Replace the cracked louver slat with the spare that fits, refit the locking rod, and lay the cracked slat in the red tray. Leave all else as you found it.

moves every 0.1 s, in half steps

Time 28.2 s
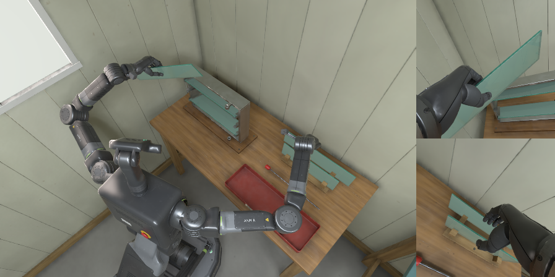C556 R588773411495600504568500573048t515515624i521578625m504578625r488579622l472582609e545737317 L424700483555581519456548424000t515462624i519446625m503450625r488453619l473452609e321714438

R600500509514494509500i500497500e498498552
R588498507512496508500t501509499i500494500m500497500l500498500
R567500507509498505500t500502500i500499500m500499500
R547498505507498504500t500499500i500502500
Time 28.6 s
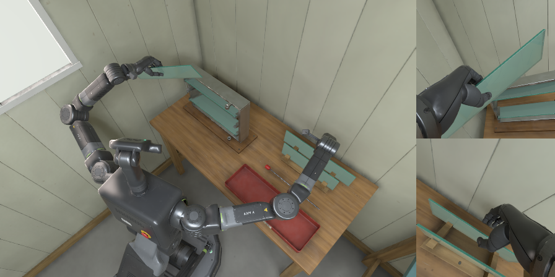C556 R605773413489599512566499575040t515520624i521574625m504576625r488578622l472580609e544737329 L424700484555581519456548424000t515462624i519446625m504450626r488453619l473452609e321714438

R527496502
R511496499
R501496498t500499500
hold
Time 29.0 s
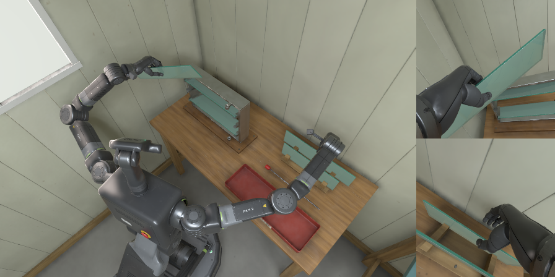C556 R607773413488598513566498576045t515516624i521577625m504577625r488578622l472580609e543737334 L424700483555581519456548424000t515462624i519446625m504449626r488453619l473452609e321714438

hold
hold
R496508499t500503500i500497500m500497500r500497500l500497500 Lt499470485m501509495
R497522497t500509500i500491500m500492500r500491500l500492500
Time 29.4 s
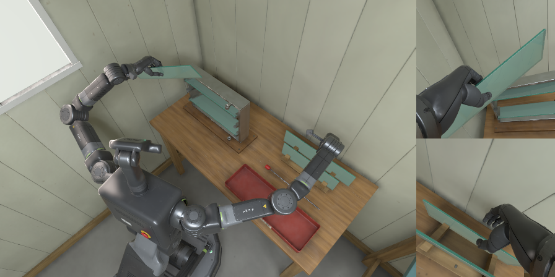C556 R607775413488598512566499575043t515517624i521576625m504576625r488577622l472578609e543737334 L424700483555581519456548424000t515462624i519446625m505449626r488453619l473452609e321714438

R497540495t500512500i500488500m500489500r500488500l500489500
R496552494t500505500i500495500m500496500r500494500l501494500
R497556497t501506499i500497499m500499500r500495500l501494500
R497554497500502500500t500499500i500498500m500498500l500498500
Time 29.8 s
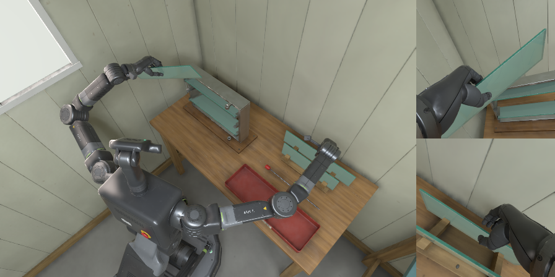C556 R607786412488598512566499575026t515527624i521567625m504569625r488567622l473569609e543742332 L424700483555581519456548424000t515462624i519446625m505449626r488453619l473452609e321714438

R496552499t500503500i500496500m500496500r500497500l500497500
R499548497
R499540497t501508498i500497499 Lt499470486m499510495
R499530497t500501500i500499500
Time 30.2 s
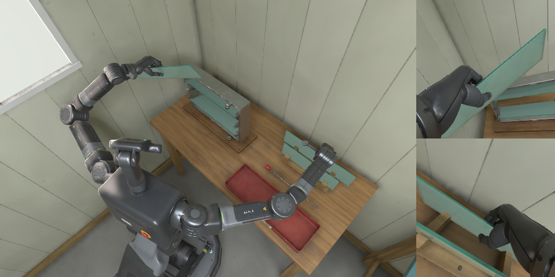C556 R607795412488598512566499575018t516531623i521563625m504565625r488565622l472567609e542746332 L424700483555581519456548424000t515462624i519446625m503450625r488453619l473452609e321714438

R498516499t500504500i500498500m500499500
Rt500509498i500495499m500497499 Lm502507496
R496496499t499500500i499500500m500499500
Rt500499501i500499501m499498501r500497500l500497500
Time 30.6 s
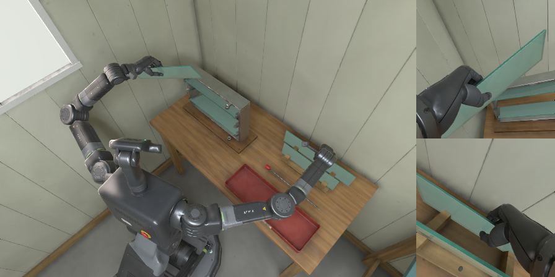C556 R607797412488598513566499575012t515535623i521561625m504563625r488565622l472567609e542747333 L424700483555581519456548424000t515462624i519446625m503450626r488452620l473452609e321714438

Rt500498502i500498501m499497501r500495500l500494500
R499498497t500501501m500496500r500495500
Rt500504500i500494500m500494500r500495500l500494500 Lm501509495r501502499
Rt500505500i500495500m500494500r500495500l500494500
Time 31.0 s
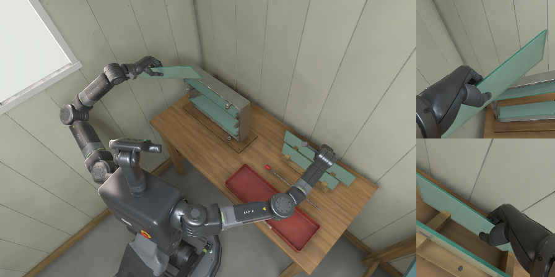C556 R607797412488598513566499575008t515535624i521558626m504558626r488559622l472560610e542747332 L424700483555581519456548424000t515462624i519446625m503450626r488452620l473452609e321714438

Ri500494500m500495500r500495500l500494500
Rt500504500i500500499m500494500r500494500l500494500
Rt500504498i500496498m500499499r500493500l500494500
Rt501513495i499491497m500497498
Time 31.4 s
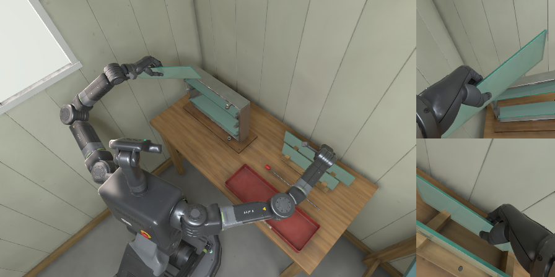C556 R607797412488598513566499575002t515537624i521556625m504554626r488552622l472553610e542747332 L424700483555581519456548424000t515462624i519446625m503450625r488452620l473452609e321714438

Rt502522490i499486495m501495496r500496498
Rt503524489i499486494m501494496r501495498
Ri499486494m501494497
hold
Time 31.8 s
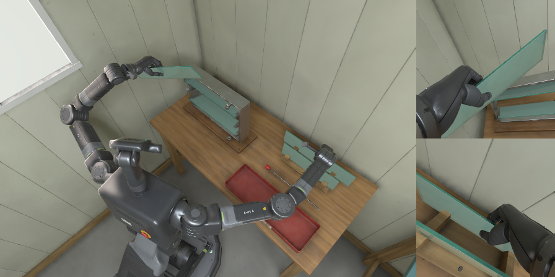C556 R607797412488598513566499575000t516539623i521555625m505554625r488552622l472551610e542748332 L424700483555581519456548424000t515462624i519446625m503450625r488452620l473452609e321714438

Rt502523490
Ri499485494r500495497
R497494497
R497482497
R496464499
R498434499e504468501
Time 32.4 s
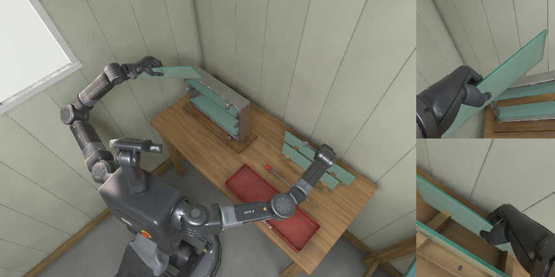C556 R607795412488598512566499575000t516539624i522555626m505554625r487552622l472551610e543747332 L424700484555581519456548424000t515462624i519446625m503450625r488452620l473452609e321714438

R499410497
R495392496
R489382501501498496500
R472388502506496489500
